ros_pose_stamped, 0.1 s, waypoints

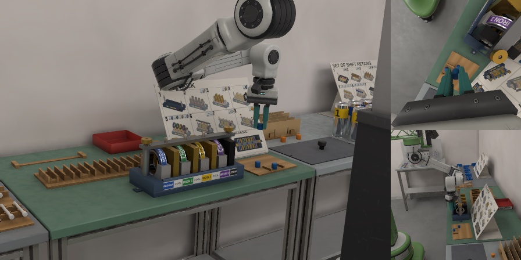R 618 -288 170, 0 0 -100, 73 68 0, 17. Base. Camera -594 866 584, 78 -57 -26, -58 -81 5
pose: {position: {x: 0.6185, y: -0.2876, z: 0.1704}, orientation: {x: 0.401, y: 0.916, z: 0.000, w: 0.002}}
gripper: {position: 0.0175}
base: {forward: 0.0000, left: 0.0000, turn_left: 0.000}

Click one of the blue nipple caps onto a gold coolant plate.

pose: {position: {x: 0.6247, y: -0.2693, z: 0.1855}, orientation: {x: 0.435, y: 0.900, z: 0.001, w: 0.001}}
gripper: {position: 0.0000}
base: {forward: -0.0002, left: -0.0003, turn_left: 0.000}
